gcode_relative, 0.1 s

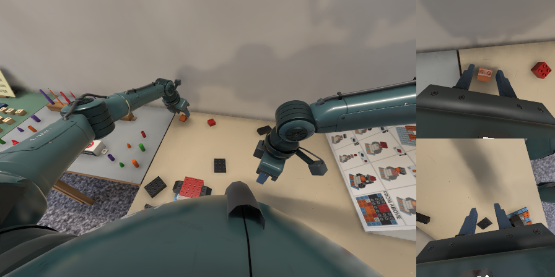R 343 -109 151, 0 0 -100, -94 33 0, 39. L 685 244 39, 38 -13 -92, -32 -95 1, 49. Base. Head 10 50. Camera 105 13 561, 63 11 -76, 17 -99 0

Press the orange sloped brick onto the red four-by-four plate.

T2 G91 G1 X-0.3 Y0.0 Z-4.6
